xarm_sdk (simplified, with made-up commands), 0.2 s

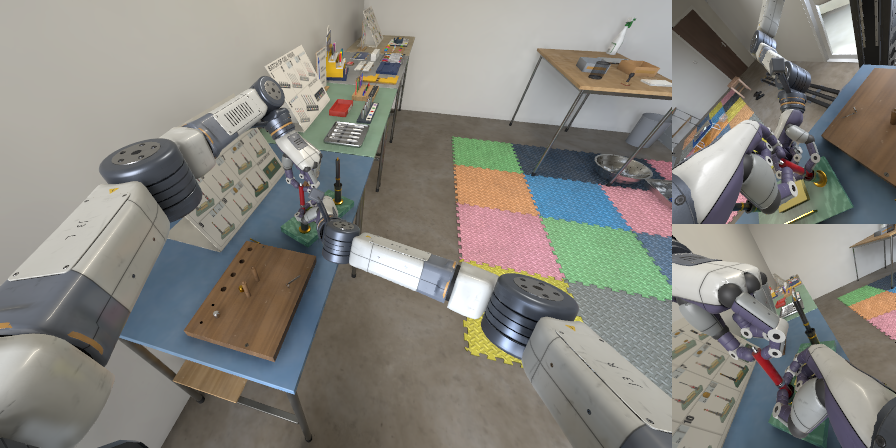R 655 221 872, 30 85 -44, 94 -33 0, 1, tips 18 34 106, 18 56 108, 7 45 63, -10 43 56, -22 42 51. L 653 210 939, -2 -1 -100, 39 92 -2, 7, tips 19 -31 107, 18 -60 108, 6 -45 63, -10 -43 56, -22 -42 51. Head 12 44. Camera 131 17 1349, 71 15 -69, 20 -98 0
right.set_servo_cartesian([654.5, 220.8, 872.0, -179.9, -64.0, 70.7])
right.set_gripper_position(11)
right.move_thumb(17.6, 34.2, 106.5)
right.move_index(18.5, 56.2, 108.2)
right.move_middle(6.6, 44.6, 62.8)
right.move_ring(-10.1, 43.4, 55.8)
right.move_little(-21.9, 42.1, 51.1)
left.set_servo_cartesian([652.9, 210.4, 938.8, -179.1, -1.0, 156.8])
left.set_gripper_position(64)
left.move_thumb(18.5, -30.6, 107.4)
left.move_index(18.0, -60.1, 108.1)
left.move_middle(6.5, -45.4, 62.9)
left.move_ring(-9.9, -43.3, 55.5)
left.move_little(-21.8, -41.9, 50.5)
head.move(11.8, 43.7)

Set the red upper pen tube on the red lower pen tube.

right.set_servo_cartesian([654.4, 221.0, 871.6, -179.7, -64.0, 70.6])
right.set_gripper_position(0)
right.move_thumb(20.0, 50.2, 97.2)
right.move_index(22.3, 40.2, 97.8)
right.move_middle(6.6, 44.1, 63.0)
right.move_ring(-10.3, 42.8, 55.9)
right.move_little(-21.4, 42.2, 51.3)
left.set_servo_cartesian([653.0, 210.8, 938.8, -180.9, -0.9, 160.3])
left.set_gripper_position(91)
left.move_thumb(18.5, -29.5, 107.4)
left.move_index(18.0, -64.1, 108.1)
left.move_middle(6.5, -44.4, 64.9)
left.move_ring(-9.9, -42.4, 56.5)
left.move_little(-21.8, -40.9, 51.5)
